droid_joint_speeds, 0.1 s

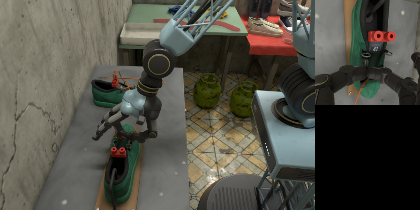R joints -8 14 8 126 11 21 4, 617 184 108, 30 19 -94, 95 0 30, 0, tips 0 -13 158, 30 97 175, 0 7 161, -30 95 176. Torso joints 523. Camera 481 700 701, 7 -75 -65, -99 -10 1

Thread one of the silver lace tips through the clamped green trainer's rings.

[-0.04, 0.04, -0.01, -0.01, -0.02, -0.04, 0.04, 1.00, 0.000, 0.000, 0.000, 0.000, 0.000, 0.000, 0.000, 0.000, 0.000, 0.000, 0.000, 0.000, 0.000]
